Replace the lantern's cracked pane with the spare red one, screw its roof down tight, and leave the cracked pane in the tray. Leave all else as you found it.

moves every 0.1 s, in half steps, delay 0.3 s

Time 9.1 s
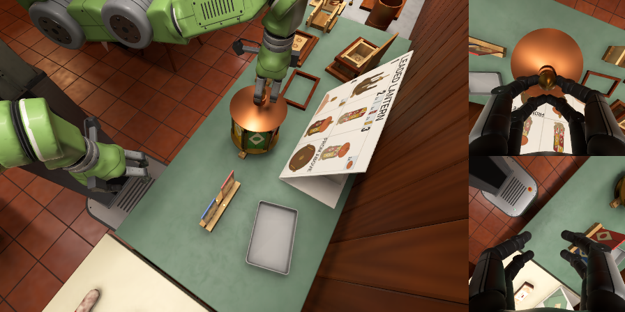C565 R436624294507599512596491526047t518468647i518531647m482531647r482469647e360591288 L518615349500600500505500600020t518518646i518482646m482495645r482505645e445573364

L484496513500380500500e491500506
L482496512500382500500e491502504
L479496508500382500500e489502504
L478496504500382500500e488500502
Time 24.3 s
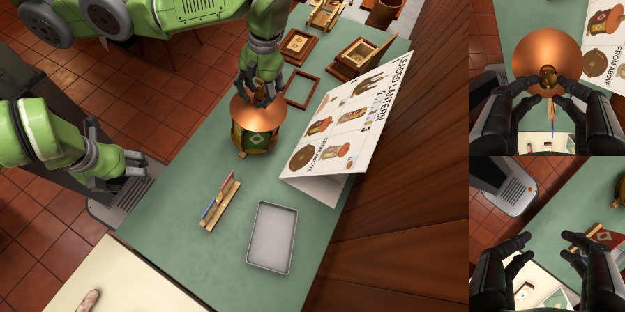C565 R435624294507599512596490526047t518468647i518531647m482531647r482469647e359590288 L510614346500600500572500430027t518523646i518480647m482486647r482516646e437569364

L496498509500564500500i500501500m500505500r500496500e500504502
Lm500505500r500495500
Lm500505500r500495500
Lr500495500
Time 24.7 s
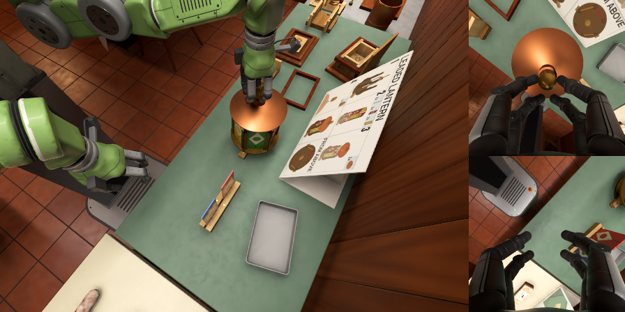C565 R436624294507599512596490525047t518468647i518531647m482531647r482469647e359590288 L509614348500600500511500401027t518523646i518480647m482491647r482512646e436570365

Lm500502500r500495500
Lt500495499i500508498m500507497r500494497
L496498499500498500500t500487496i500519493m500518490r500483491
L497498496500474500500t500481493i500528487m500528483r500474484
L500498488500430500500t500482492i500529486m500528482r500473483
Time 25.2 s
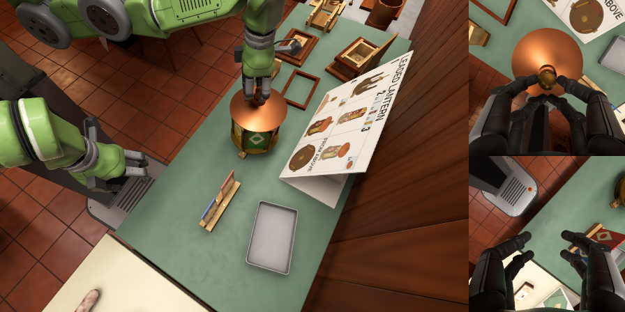C565 R435624294507599512596490526047t518468647i518531647m482531647r482469647e359590288 L509614348500600500510500401027t518523646i518480647m482494647r482508647e436570365

L503498483500400500500t500481492i500529486m500529482r500472483
L507498484500388498500r500473484e515510491
L510496488502386498500e513498493
L512496490502386500500e515494493
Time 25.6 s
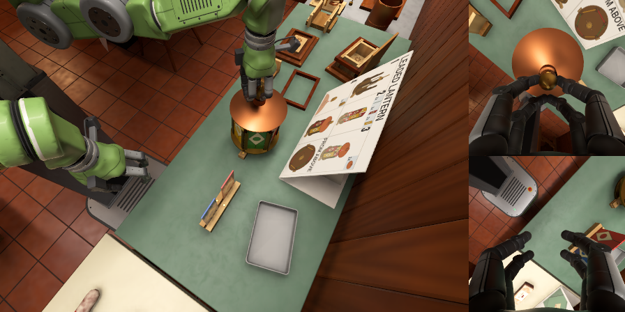C565 R436624294507599512596490526047t518468647i518531647m482531647r482469647e359590288 L509614347499600500543500410020t518519646i518483646m482496646r482506646e438572364

Re502498500 L515498493500386500500e519502494
L514496497500386498500e518502497
L514496501500386498500
L515498505500386498500e516500501
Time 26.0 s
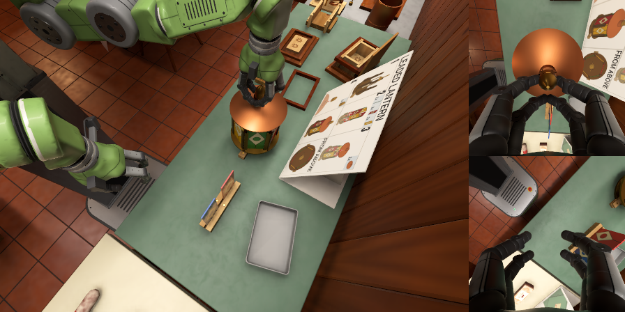C565 R436624294507599512596490525047t518468647i518531647m482531647r482469647e359590288 L512614344499600501596501471020t518519646i518483646m482496646r482506646e441572362

L512498510500386500500e513494502
L510498512500386500500e511494504
L507498515502386500500e509502504
Re502498500 L503496518502386500500e507506505
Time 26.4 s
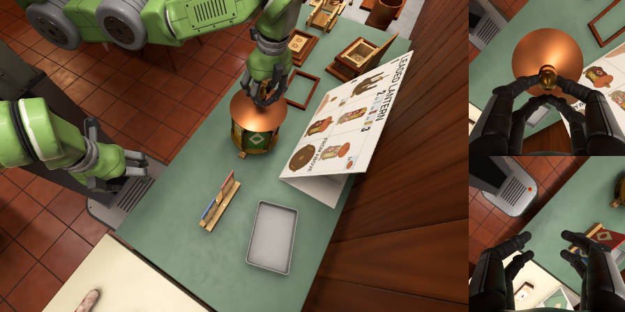C565 R435624294506599512596491525047t518468647i518531647m482531647r482469647e359589288 L516614345500600500585500552020t518519646i518483646m482496646r482506646e444572362

L499496518500386498500e503504507
L495496519500386498500e500500508
L491498518500386500500e497498507
L489498516500384500500e495500507
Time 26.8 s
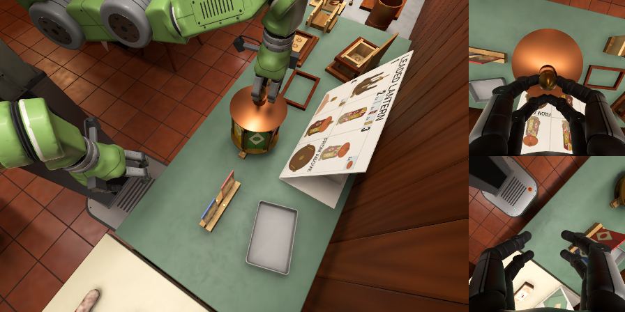C565 R436624294507599512596490525047t518468647i518531647m482531647r482469647e359589288 L518614348499600500518500598020t518519646i518483646m482496646r482506646e445573364

Re504506499 L485498515500384500500e493500505
L482498512500386500500e489498504
L479496508500386500500e489498504
L479496506500386500500e488498502
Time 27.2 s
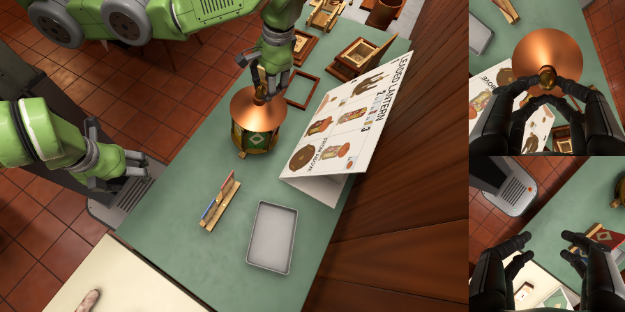C565 R436624294506599512596491526047t518468647i518531647m482531647r482469647e359589288 L517614351500600500438500579020t518519646i518483646m482496646r482506646e444573365

L478494502500384500500e490500500
L477494498500386502500e491506498
L481494495500412500500
L489496496500456500500
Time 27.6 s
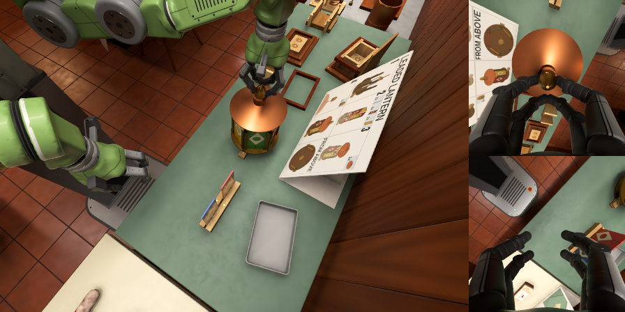C565 R436624294506599512596491526047t518468647i518531647m482531647r482469647e359589288 L514613353500600500400500506020t518519646i518483646m482496646r482506646e440573366

hold
hold
R520492519499488492500 L496478501500504500500
R546486540495474483500 L496466511500510500500
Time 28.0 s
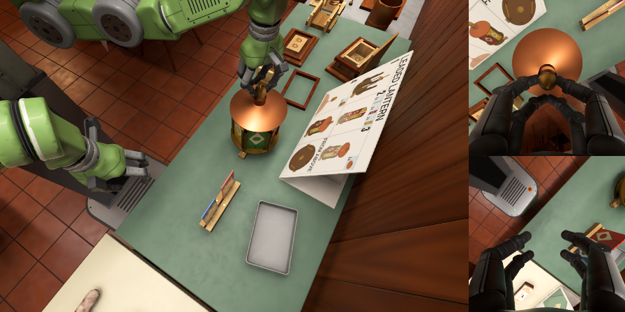C565 R436624294507599512596491526047t518468647i518531647m482531647r482469647e359590288 L512613353500600500410500456020t518519646i518483646m482496646r482506646e439575366

R570480556491462475500 L498484541500536500500
R582476568489454472500 L498516576500562500500
R589474575486450470500 L498542596500578502500
R592474576486450468500 L499558602500582500500
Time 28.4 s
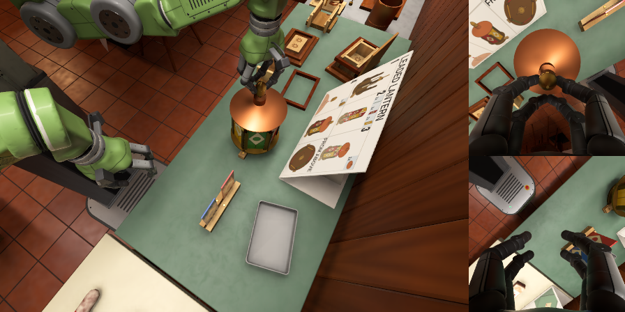C565 R443622300513599511591484538047t518468647i518531647m482531647r482469647e365591290 L512609355500600500408500461020t518519646i518483646m482496646r482506646e439571368

R592472576484450468500 L500572596500578500500e489522537
R589472575480452469500 L498582586500572500500
R589472573478452468500 L497592572502562500500
R589474573476454468500 L497602560502550500500
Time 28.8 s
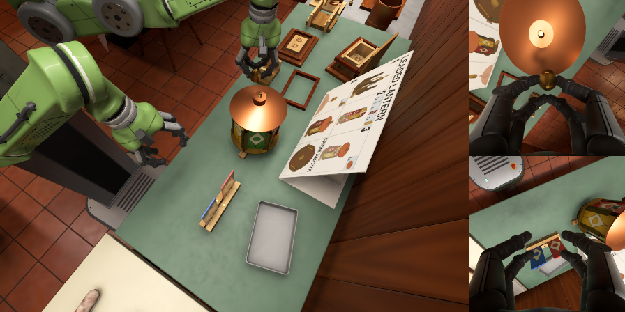C565 R463617315529595508567474569047t518468647i518531647m482531647r482469647e378590296 L512619375500600500401500517020t518519646i518483646m482496646r482506646e437575376

R591474574474454468500 L496608545502538498500
R591474574472456469500 L496612535500528498500
R589474573470456471500 L498614523500520498500e504538509
R584478568471460473500 L498606513502512498500
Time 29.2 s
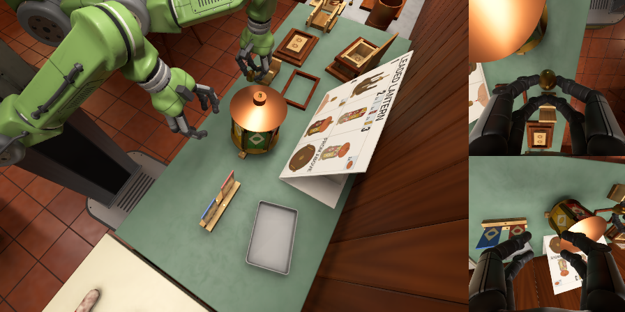C565 R483612331546589504534478591047t518468647i518531647m482531647r482469647e389587305 L512640390499600500417499556020t518519646i518483646m482496646r482506646e436584381

R571492552478470478500 L497582505
R551504533487482484500 L498556500
R525506514494490491500 L497536496500500498500
L495524497
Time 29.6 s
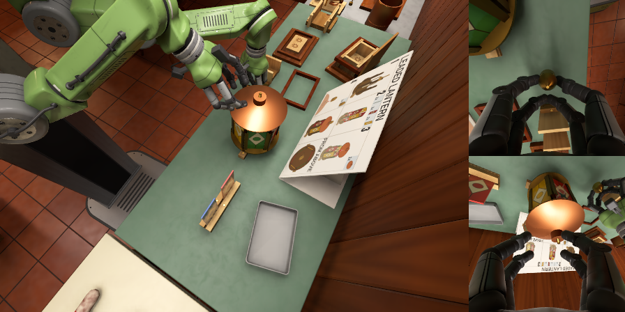C565 R503607346560580502503496600047t518468647i518531647m482531647r482469647e399581314 L512664395499600500426499567020t518519646i518483646m482496646r482506646e437591382

L496512499
hold
hold
hold
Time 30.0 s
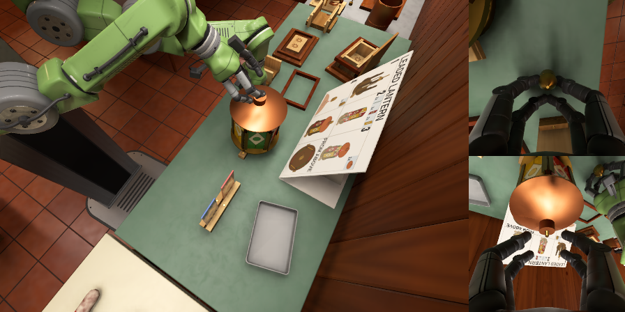C565 R509608348564577502496500600047t518468647i518531647m482531647r482469647e401580315 L512672395499600500426499567020t518519646i518483646m482496646r482506646e437594383

R508510500 L498498498500498500500t501486495i499522491m500522488r500479489
R518522501 Lt500495499i500508498m500508497r500492497
R522526500 L498498498500500500500t500501500i500499500m500499500r500501500
R522526500500500498500t500503500i500497500m500497500r500503500 L498498498500504500500r500501500
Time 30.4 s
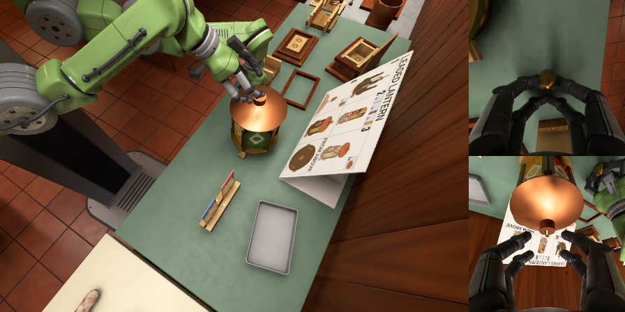C565 R509609349564577502496500600047t518468647i518531647m482531647r482469647e401580315 L512673395500600500426500567020t518519646i518483646m482496646r482506646e437594383

R520526500t500505500i500495500m500495500r500505500 Lt500501499i500498499m500499499r500501499
R518522501t500505500i500495500m500495500r500505500 L496494501500500500500t500502499i500498499m500498499r500502499
R510512498t500505500i500495500m500495500r500505500 L496472501t500506500i500494500m500493500r500507500
Rt500505500i500495500m500495500r500505500 L498448498t500512500i500488500m500482500r500518500
